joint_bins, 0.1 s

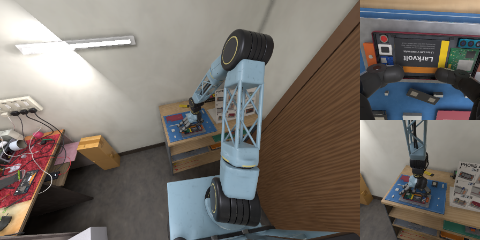R joints 13 40 16 116 -22 27 -79, 639 -5 33, 0 0 -100, -14 99 0, 46, tips 0 -36 157, 30 120 161, 0 33 159, -30 122 159. Torso joints 523. Camera 16 193 852, 65 -9 -75, -13 -99 0

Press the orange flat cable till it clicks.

128 128 128 128 128 128 128 71 128 130 128 128 127 129 128 125 127 128 126 129 128
